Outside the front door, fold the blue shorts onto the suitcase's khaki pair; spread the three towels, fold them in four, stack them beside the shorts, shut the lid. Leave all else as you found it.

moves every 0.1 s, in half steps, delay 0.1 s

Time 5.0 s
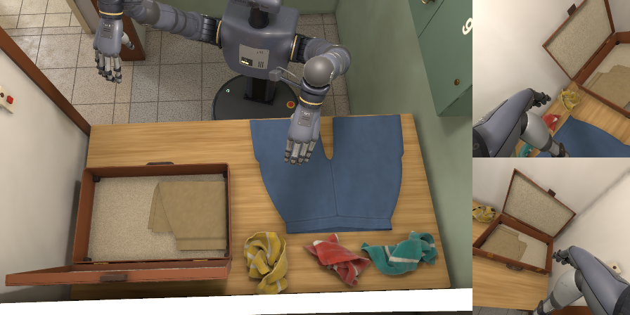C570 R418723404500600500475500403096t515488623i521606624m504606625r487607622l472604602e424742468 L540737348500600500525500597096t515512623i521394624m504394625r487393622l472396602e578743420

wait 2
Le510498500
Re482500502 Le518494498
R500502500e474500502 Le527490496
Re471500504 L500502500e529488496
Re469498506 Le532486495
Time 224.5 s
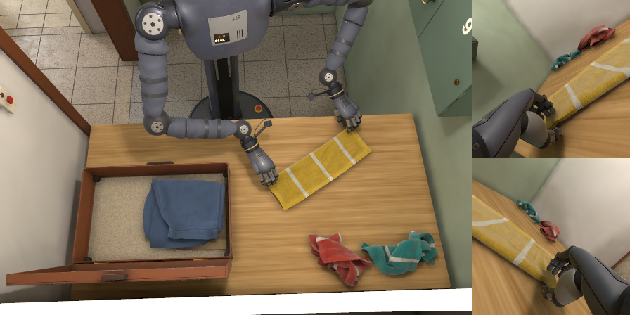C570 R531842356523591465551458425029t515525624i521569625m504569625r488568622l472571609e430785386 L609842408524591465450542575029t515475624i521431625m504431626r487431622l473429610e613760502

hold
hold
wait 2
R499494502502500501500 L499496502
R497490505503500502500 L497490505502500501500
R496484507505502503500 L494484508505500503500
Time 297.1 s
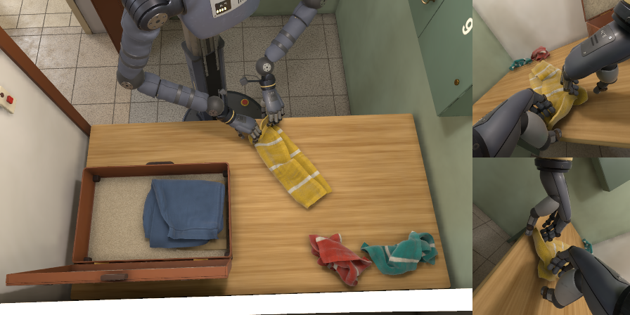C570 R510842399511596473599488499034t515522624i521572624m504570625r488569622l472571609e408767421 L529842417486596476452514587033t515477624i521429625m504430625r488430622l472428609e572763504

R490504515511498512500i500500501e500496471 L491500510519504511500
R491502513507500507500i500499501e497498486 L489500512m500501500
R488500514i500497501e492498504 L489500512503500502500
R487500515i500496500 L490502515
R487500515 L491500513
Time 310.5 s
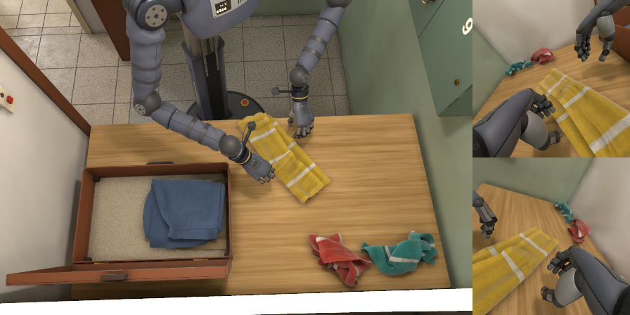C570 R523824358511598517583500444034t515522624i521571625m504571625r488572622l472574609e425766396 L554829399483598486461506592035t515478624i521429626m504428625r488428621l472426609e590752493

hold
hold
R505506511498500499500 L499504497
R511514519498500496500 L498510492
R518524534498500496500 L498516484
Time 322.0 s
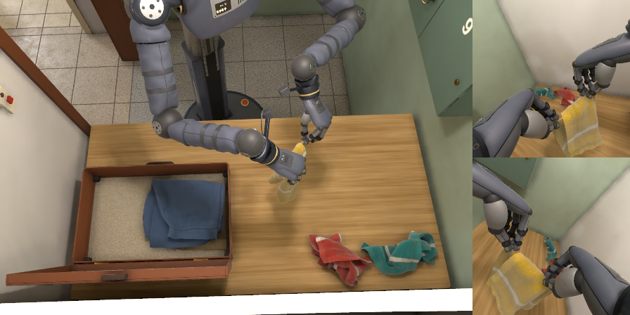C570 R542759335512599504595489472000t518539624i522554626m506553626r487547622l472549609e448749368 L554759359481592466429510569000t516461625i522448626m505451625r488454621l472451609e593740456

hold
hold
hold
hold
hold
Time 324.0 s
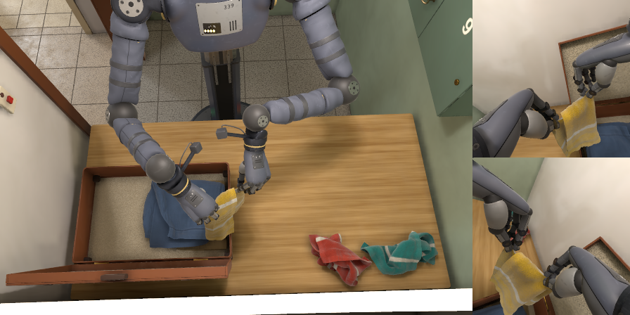C570 R477759303512599498572490432000t517539624i522554626m507553626r487547622l472549609e412749375 L500759319467592479469510594000t517461625i522448626m505451625r488454621l472451609e580740391

B523498419
B523498421
B522498423
Rt505542474 B521498426
B520498430
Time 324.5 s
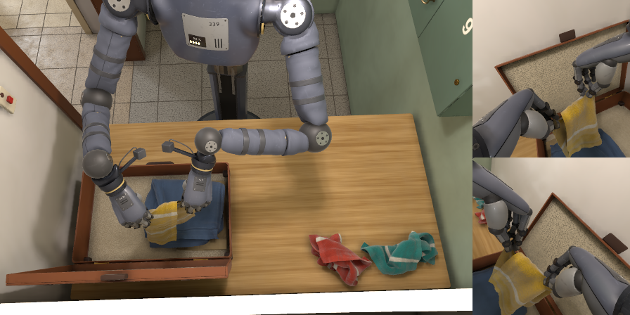C570 R432759300511599494548490413000t517540624i522554626m507553626r487547622l472549609e391749388 L458759308463592490498510599000t517462625i522448626m505451625r488454621l472451609e556740353

B518498435
B516499442
B515499449
B513499456
R503500499 B510499463
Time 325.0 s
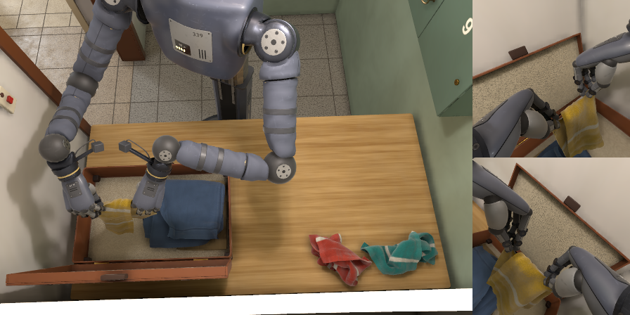C570 R398759307510599492528489404000t517540624i522554626m506553626r487547622l472549609e378749402 L426759309461592498521510597000t518462625i522448626m505452625r488454621l472451609e530740329

R503500499 L503498499 B507499472
L504498501 B505499481
B503499490
R506498499
hold
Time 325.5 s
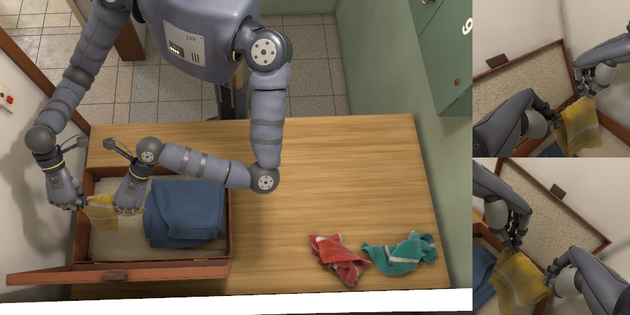C570 R388759310509599491520489403000t516540624i522554626m506553626r487547622l472549609e374749409 L415759311461592501528510595000t518462625i522448626m505452625r488454621l472451609e519740322

L503500499
hold
hold
hold
hold
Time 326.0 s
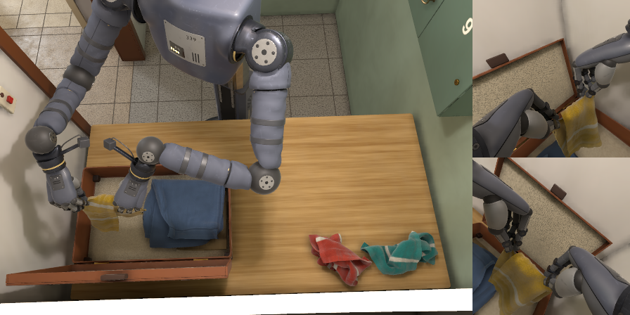C570 R388759310509599491520489403000t516540624i522554626m506553626r487547622l472549609e374749408 L416759311461592501528510595000t518462625i522448626m505452625r488454621l472451609e519740322

hold
B500500500
hold
hold
R498502496 L498500496
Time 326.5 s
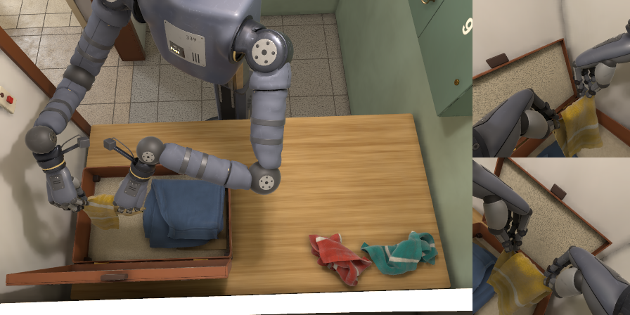C570 R388759310509599491520489403000t516540624i522554626m506553626r487547622l472549609e374749408 L416759311461592501528510595000t518462625i522448626m505452625r488454621l472451609e519740322

R494502491 L494504491
R490504483498500499500 L490506483497500501500
R484508477496500499500 L484508477
R481510475 L482508473497500501500
R481510475497500501500 L482508473496500502500
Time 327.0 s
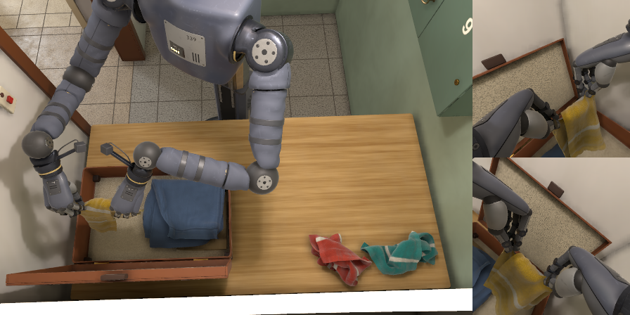C570 R385760306509599489520488403000t516540624i522554626m506553626r487547622l472549609e374748407 L413761307461592500528512595000t518462625i522448626m505452625r488454621l472451609e518740322

R482508473496500499500 L484510474496498502500
R482508473 L484510474497498501500
R482508473497500501500 L482508476497500501500
R481510475497500501500 L484508474496500502500
R482510476496500499500 L484512474496500502500
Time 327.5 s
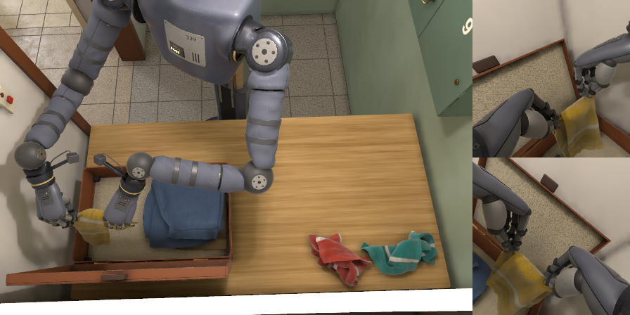C570 R380763299510599487521485403000t516540624i522554626m506553626r487547622l472549609e375746402 L408763299460592497527515595000t518462625i522448626m505452625r488454621l472451609e514739322

R484510477496500499500 L484512477e488494497
R486514478 L487514479497500501500
R489520481497500501500 L491518482
R496524485 L495524487497498501500
R500528490498500499500 L498528489497498501500
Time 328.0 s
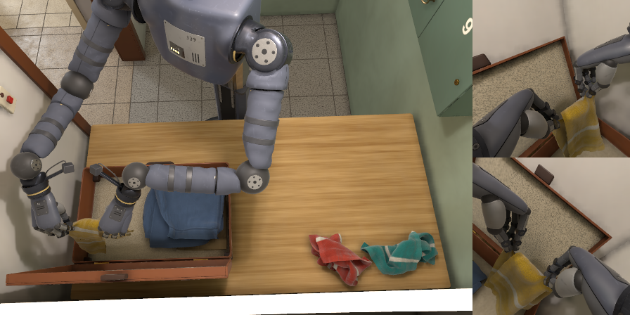C570 R376767293510598485521483404000t516540624i522554626m506553626r487547622l472549609e376744399 L404768293460591495527517595000t518461625i522448626m505452625r488454621l472451609e511739322

R500532493498500499500 L501530491497500501500
R500532493497500501500 L501532491497500501500
R500532493497500501500 L500532493
R500532490 L500532493499500502500
R500532490497500501500 L501534491
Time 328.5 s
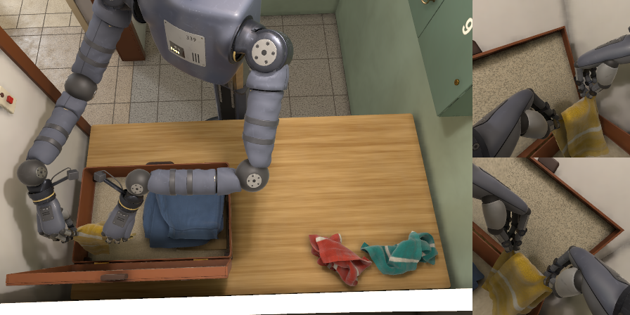C570 R376776290511598483521481404000t516540624i522554626m506553626r487547622l472549609e378746398 L404776291459591493526519595000t518461625i522448626m505452625r488454621l472451609e511742324

R501530491 L501534491497500501500e502504504
R501528496498500499500 L502526494
R501520496498500499500 L502518494
R499510497 L501512498
hold
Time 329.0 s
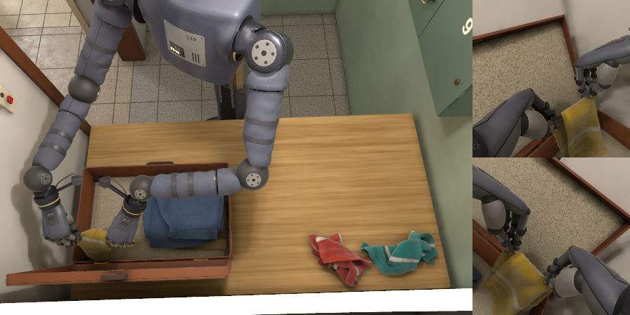C570 R376783288511598481521479404000t516540624i522554626m506553626r487547622l472549609e381746397 L404784289459591492526521594000t518461625i522448626m505452625r488454621l472451609e512744326

R500500500
hold
hold
L500500500
hold
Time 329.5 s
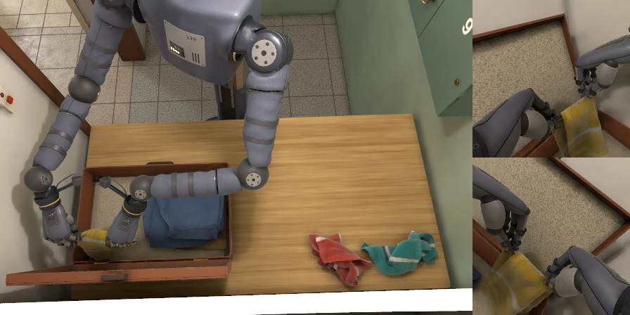C570 R376783288511598481521479404000t516540624i522554626m506553626r487547622l472549609e381746396 L404784289459591492526521594000t518461625i522448626m505452625r488454621l472451609e512744326

hold
hold
hold
hold
hold
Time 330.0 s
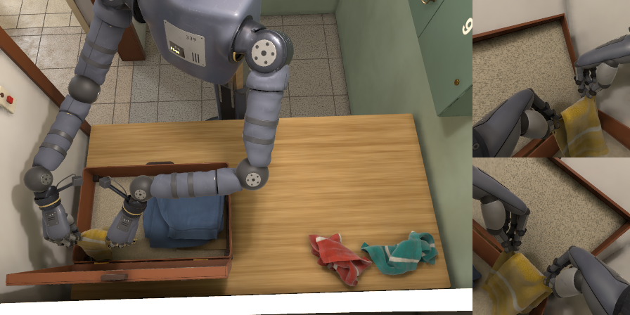C570 R376783288511598481521479404000t516540624i522554626m506553626r487547622l472549609e381746396 L404784289459591492526521594000t518461625i522448626m505452625r488454621l472451609e511744326

hold
hold
hold
hold
hold
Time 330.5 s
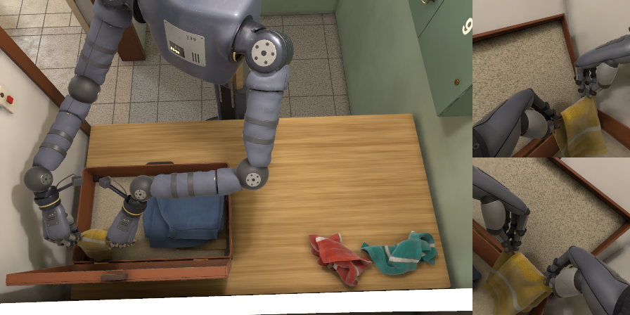C570 R376783288511598481521479404000t516540624i522554626m506553626r487547622l472549609e381746396 L404784289459591492526521594000t518461625i522448626m505452625r488454621l472451609e511744326

hold
hold
hold
hold
hold
hold
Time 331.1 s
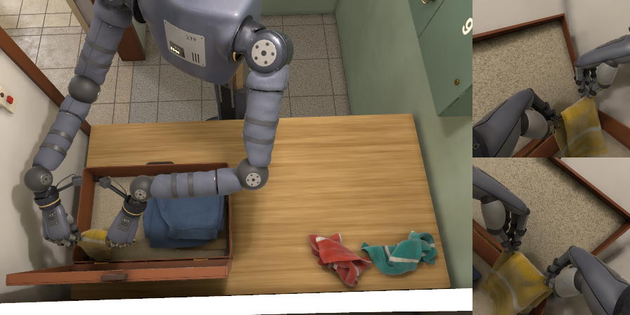C570 R376783288511598481521479404000t516540624i522554626m506553626r487547622l472549609e381746396 L404784289459591492526521594000t518461625i522448626m505452625r488454621l472451609e511744326

hold
hold
R501500498496500499500 L501500498494500501500
R501502496490500500500 L501500496490502500500
R501504491486500500500 L501504491486502500500
R501504488481500499500 L501504488481500499500
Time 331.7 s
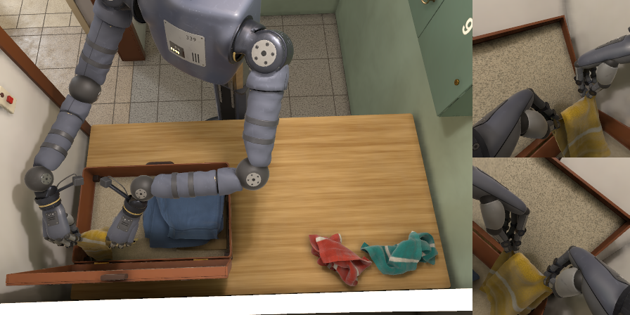C570 R376784287511597478521476405000t516540624i522554626m506553626r487547622l472549609e381747397 L404784288459590489526524593000t518461625i522448626m505452625r488454621l472451609e512744326

R499506487478500500500 L501506488478500500500
R499506487478500500500 L502504487478500500500
R501506488478500500500 L502504487478500500500
R501504488478500500500 L501506488478500500500
R501506488478500500500 L501506488481500499500
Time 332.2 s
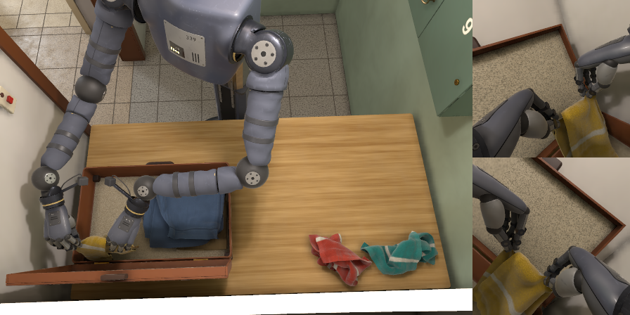C570 R376785283511591460521459411000t516541624i522554626m507553626r487547622l472549609e384751399 L405785284459587472527541587000t518461625i522447626m505452625r488454621l472451609e511747328

R499506487479500498500 L501504488481500499500
R499506487479502498500 L500506486478500500500
R501506488478502500500 L502506487478500500500e494504506
R502506489483500500500 L502504489483498500500e496502502
R500504493487500501500 L502502494487500501500
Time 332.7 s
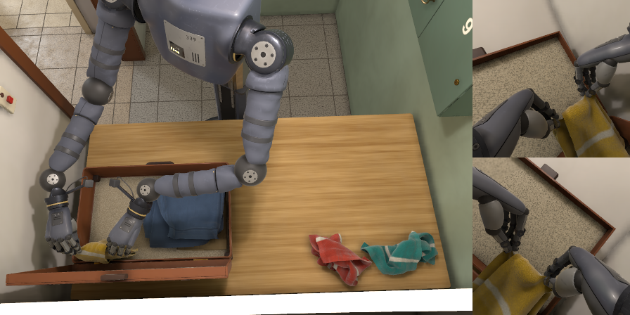C570 R376786279512582443520442421000t516541624i522554626m507553626r487547622l472549609e389753399 L405787280459580456527557578000t518460625i522447627m505451625r488454621l472451609e510749331

R501500496
hold
L500500500
hold
hold
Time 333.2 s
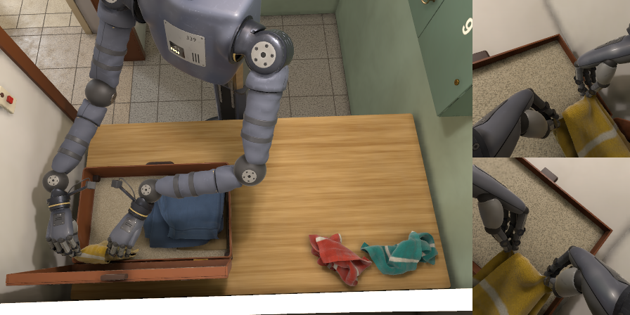C570 R376787278512578439520438424000t516541624i522554626m507553626r487547622l472549609e391754398 L405787278459577451527561574000t518460625i522447627m505451625r488454621l472451609e510749331

hold
hold
hold
hold
hold
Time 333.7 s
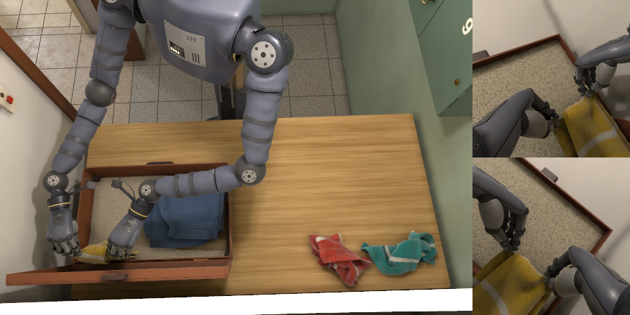C570 R376787278512578439520438424000t516541624i522554626m507553626r487547622l472549609e391754398 L405787278459577451527561574000t518460625i522447627m505451625r488454621l472451609e510749331

hold
hold
hold
hold
R499504502 L500504500
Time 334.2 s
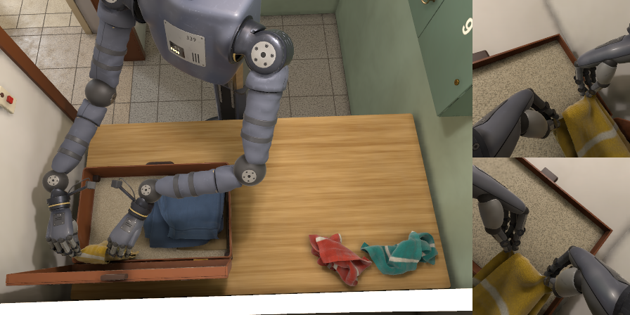C570 R376787278512578439520438424000t516541624i522554626m507553626r487547622l472549609e391754398 L405787278459577451527561574000t518460625i522447627m505451625r488454621l472451609e510749331

R501510503 L502508501
R501516503 L501516503
R501518503 L499520504
R502520504 L501522506
R501520506500498500500 L501520506
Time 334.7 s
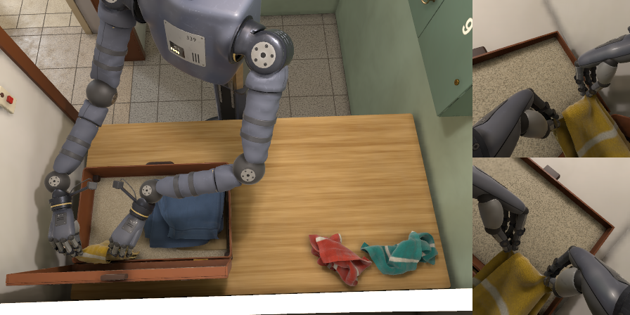C570 R376790278512578439520438424000t516541624i522554626m507553626r487547622l472549609e392754397 L405791279459577451527561575000t518460625i522447627m505451625r488454621l472451609e509750332

R501522506 L501520506
R498520506 L500520507
R500516510 L500518510
R499510516 L499512516
R499504523502500501500 L499504523501500498500
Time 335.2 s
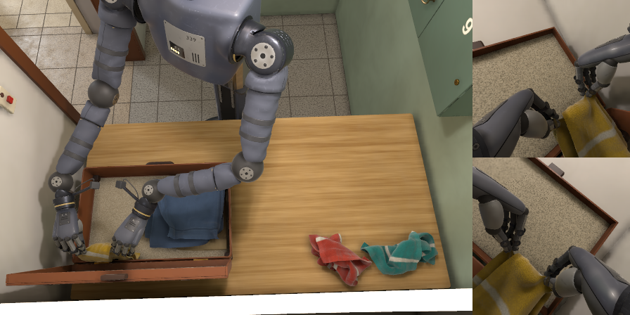C570 R377795280512578439521438424000t516541624i522554626m507553626r487547622l472549609e393754397 L405796281459577451527561575000t518460625i522447627m505451625r488454621l472451609e508752335

R499502531503500499500 L500500529503500499500
R500498532 L500498532
R500498532503500499500 L500498532502500501500e502502504
R499498531 L499498531503500499500e502502504
R499500531 L499498531503500499500e501506506
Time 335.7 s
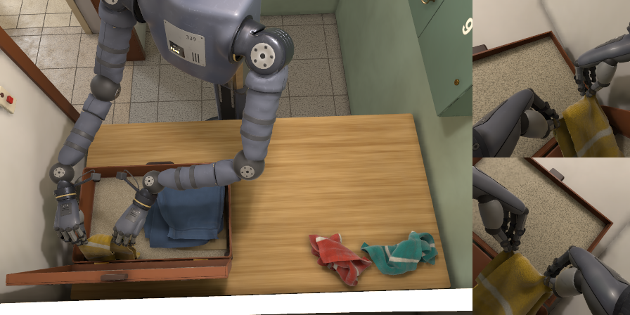C570 R376795288512580441521440423000t516541624i522554626m507553626r487547622l472549609e392759406 L405796289459578453527560576000t518460625i522447627m505451625r488454621l472451609e509754336

R500502532503500499500 L499500531503500499500
R500500532504500501500 L499500533504500501500
R499502533504500501500 L498502535504500501500
R498504535506500499500 L499504533504500501500
R498504535506500499500 L499506533507500500500
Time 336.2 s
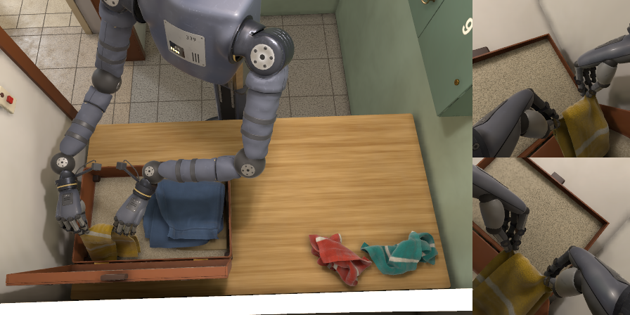C570 R376796297512582444521442421000t516541624i522554626m507553626r487547622l472549609e390762415 L404797298459580455527557578000t518460625i522447627m505451625r488454621l472451609e510756339

R499504533506500499500 L501508534507500500500
R501508534507500500500 L499506533507500500500
R500508532507500500500 L499508533507500500500e500504507
R500512532509500501500 L500512532507500500500
R500512532509500501500 L500512532509500501500
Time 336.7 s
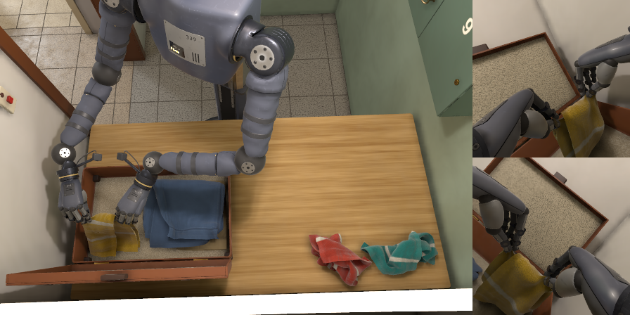C570 R376798306512585449520448417000t516541624i522554626m507553626r487547622l472549609e389764424 L404799307459583461527552581000t518460625i522447627m505451625r488454621l472451609e510758342

R500514532510500500500 L499514533510500500500
R498512532510500500500 L500514532510500500500
R499514531510500500500 L500514532510500500500
R498512528507500500500 L498512528509500501500
R499508519504500501500 L498508518
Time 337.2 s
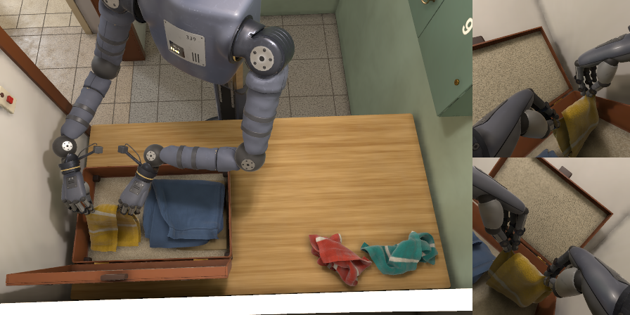C570 R375802315512589457521455413000t516541624i522554626m507553626r487547622l472549609e387765430 L404803316459586468527544586000t518461625i522447626m505451625r488454621l472451609e510760345

hold
hold
R501500498
hold
hold
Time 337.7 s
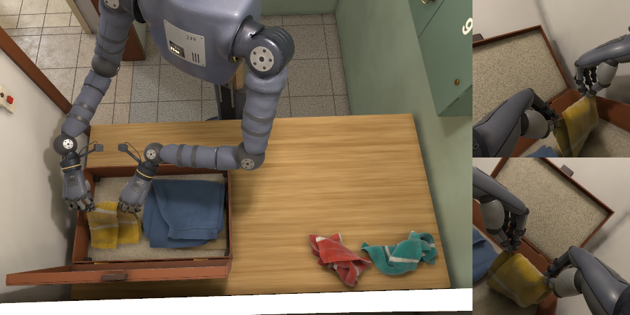C570 R376803317511590458521457412000t516541624i522554626m507553626r487547622l472549609e387765432 L404804317459586470526543586000t518461625i522447626m505451625r488454621l472451609e510761347

R499508512506500499500 L501506513506500499500
R499516523510500500500 L500516524510500500500
R500520529512500501500 L500520529512500501500e498504506
R500520529512500501500 L501520527512500501500
R499520526512500501500 L499520526513500499500
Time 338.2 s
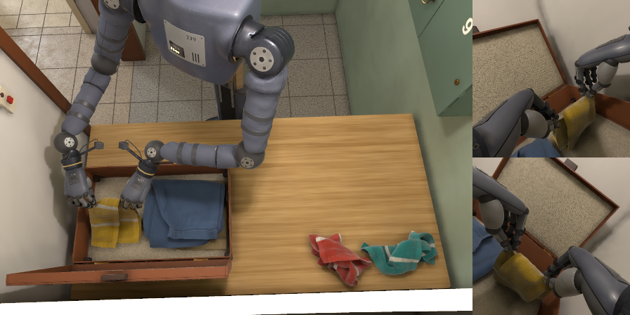C570 R375806322511593464521463410000t516541624i522554626m507553626r487547622l472549609e386765435 L404807322459588475526537589000t518461625i522447626m505451625r488454621l472451609e510762348

R500520524513500499500 L499522526514500500500
R500522524513500499500 L499522526512500501500
R499524523512500501500 L500524524512500501500i495530484
R500524522512500501500 L500524522512500501500
R501524520512500501500 L499526519512500501500
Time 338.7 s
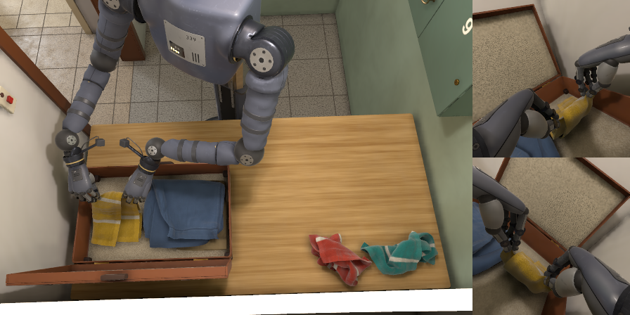C570 R375813329511596475521473406000t516541624i522554626m506553626r487547622l472549609e385765438 L403813329459590486526527593000t518461625i522447626m505451625r488454621l472451609e510764351

R499526519512500501500 L500526517510500500500
R499526519512500501500 L500524517510500500500
R500526517512500501500 L500526517512500501500
R499526516509500501500 L500526517512500501500
R499526512507500500500 L500526514509502501500e496500502
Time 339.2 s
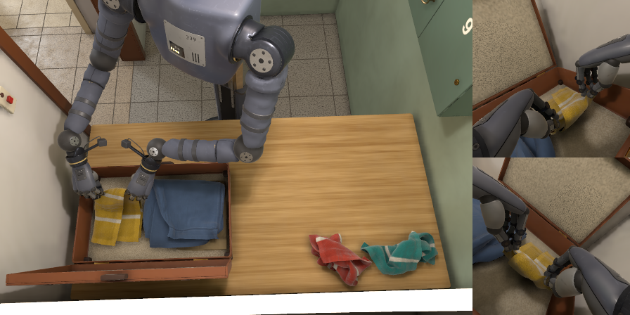C570 R375820334511598485521483404000t517541624i522554626m506553626r487547622l472549609e384764438 L403821334459591495526517595000t518461625i522447626m505451625r488454621l472451609e509765354

R500526510507500500500 L500526510507500500500e494500501
R500526507507500500500 L500526507507500500500
R500528507507500500500 L502528508507500500500
R502526508507500500500 L502526508507500500500
R502526508507500500500 L500526507507500500500
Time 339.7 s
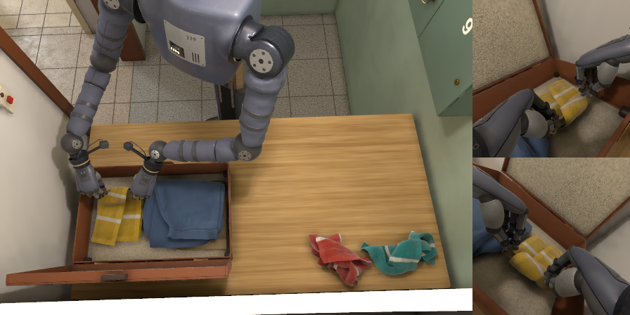C570 R375827337511599492521490403000t517541624i522554626m506553626r487547622l472549609e385765437 L403828337458591501526510596000t518461625i522447626m505452625r488454621l472451609e508766356

R500524507506500502500 L500524507
R499524504 L501524506503500499500
R499522502502500501500 L501524503503500499500
R501522503 L501522503
R501522503503500499500 L501522503
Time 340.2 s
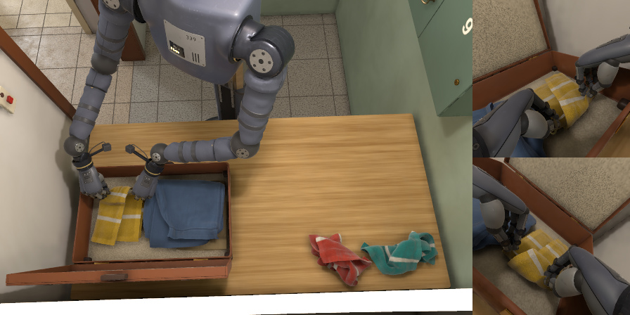C570 R375834338510599495521493402000t517541624i522554626m506553626r487547622l472549609e386765435 L403835339458591505526507596000t518461625i522447626m505452625r488454621l472451609e507766358

R501522503 L501520503
R500516500 L500516500502500501500
R500512500 L500512500
R500506500
L500502500
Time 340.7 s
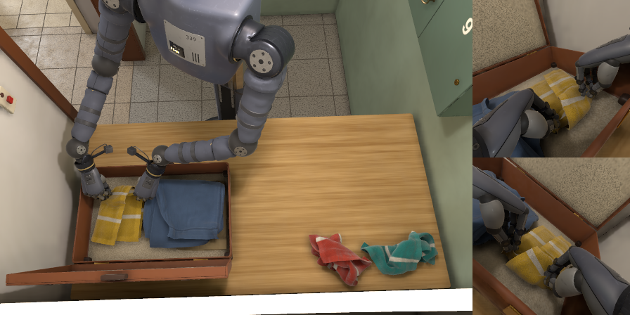C570 R375838339511599497521494402000t517541624i522554626m506553626r487547622l472549609e386765433 L403839339458591506526506596000t518461625i522447626m505452625r488454621l472451609e505767360

hold
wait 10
Rt504536478i497476488m499487493r500502500l500502500 Lt503459476i496526486m500509494r500498501l500498500
Rt501518491i499491495m498498496r500508500l499508501 Lt500479490i498511495m499498498r499491501l499492501
R501500498t499494500i499507499m497510499r499515500l499517501 Lt497504498i499491500m499487500r499483501l500482500
Rt498485501i499513499m497513499r500518500l501515500 L500498500t496514500i499485500m498484501r500482500l500479500
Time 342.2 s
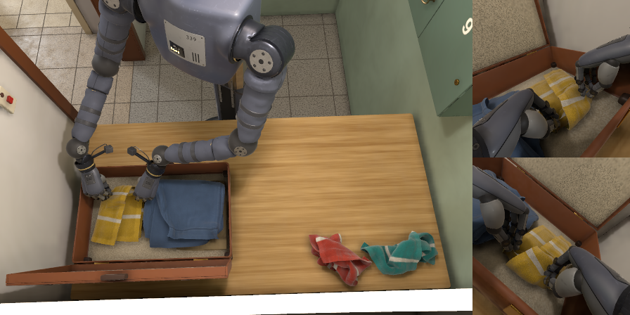C570 R375838339511599497521494402000t517542623i522556626m506555626r487552622l471553610e387765433 L403839339458591506526506596000t518460624i523446627m506449624r487449622l472447610e505767360

Rt498482502i499512499m498512500l501512499 Lt496516500i498483499m498482501l501486499e498496492
Rt499484501m499507500l501507499 Li499490499m498490501r501493500l501495499
Rt500495500i500503500m500502500 Lt500504500i500498499m499497500
Rt500501500 Li500502499r500499500
R500498500i500499500 Li500502500
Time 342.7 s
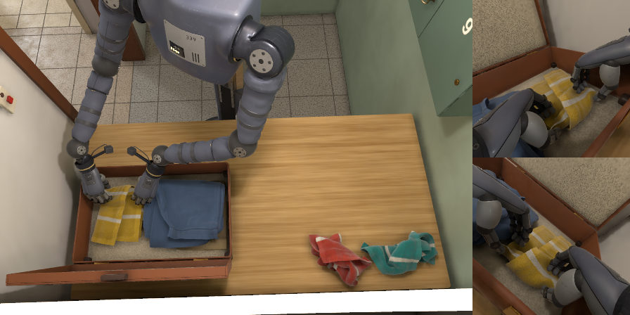C570 R375839339511599497521494402029t515524624i521568625m504568625r487567622l472570609e387765433 L403839339458591506526506596029t515475624i521431625m504431625r488432622l473431609e505766359

Rr500498500l500498500 L501500498
R500498500t501507499i500497500m500498500r500495500l500495500 L501498498
R501498498t501511497i500495499m500497499
R501498498t501509498i500496499l500496500
Rt500503500r500498500 L501498498
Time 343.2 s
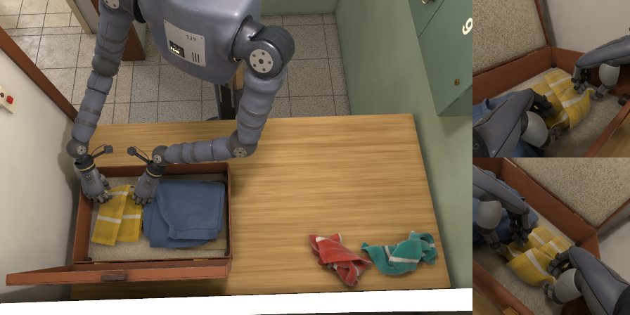C570 R375838338511599497521494402017t516533623i521564625m504565625r487563622l472565609e387765433 L403839339458591506526506596027t515474624i521432625m504432625r487432622l473431609e505766359

R501498498t499498501i500501501m500500501
R501496498t499497501l500499500 L499498497
Rm500499501r500498500l500498500
Ri500499500
Rl500498500
Rr500499500
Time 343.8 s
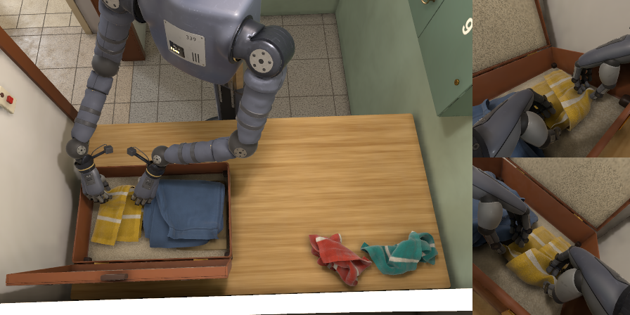C570 R375838338511599497521494402017t515532624i521564625m504564625r487560622l472562609e387765433 L403838338458591506526506596027t515474624i521432625m504432625r487432622l473431609e505766359

hold
R500498500t500499501 L500498500
R500494500 L500492500
R501486498m500499500r500499500 L500486500
R503480499t500501500l500499500 L501480498
R503474499t500495500i500503500m500504500r500509500l500509500 L501474498
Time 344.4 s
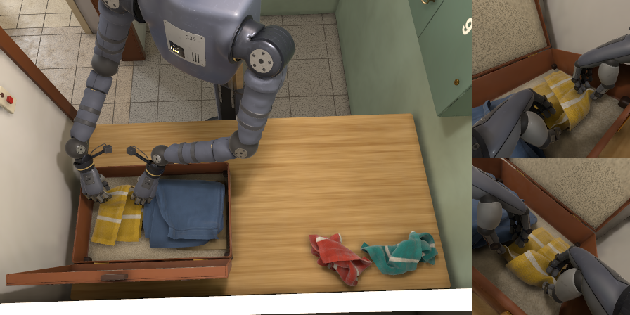C570 R375835338511599496521494402018t515531625i521564625m504564625r487559622l472561609e386765434 L403836339458591506526506596027t515474624i521432625m504432625r487432622l473431609e506766358

R502472497 L504470498
R503468492i500503500 L507466497499500497500
R503464488 L512460496499502494500
R503460481501500503500 L518454495498504492500
R507456476 L524450492498504489500e521488469
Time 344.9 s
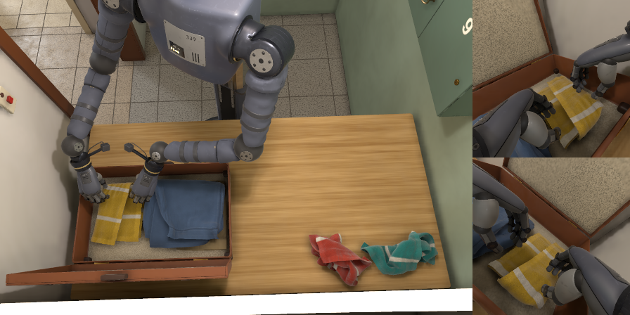C570 R376827336510599497521494402026t515526625i521567625m504568625r487568622l472570609e385764435 L405827338461592505527506596027t515474624i521432625m504432625r487432622l473431609e509766355

R508454474 L527448492496504488500e520486467
R507454471499502502500 L527448492496504488500e520488470
R506456470 L529446493498504489500e519488472
R507456468501502503500 L532446492498504489500
R507458464 L536448490498504489500
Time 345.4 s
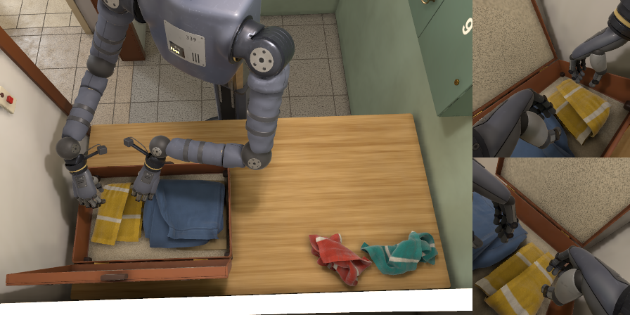C570 R378815328508600496520495402026t515526625i521567625m504568625r487568622l472570609e383763431 L413813336471596504531506595027t515474624i521432625m504432625r487432622l473431609e515763347

R510462456499502502500 L539448488498504492500
R509466451499502502500 L544450489497506493500
R510468449501502503500 L548452489497506493500
R510468449499502504500 L548452489497506493500e539476471
R510470449 L548450489499506494500e537474470
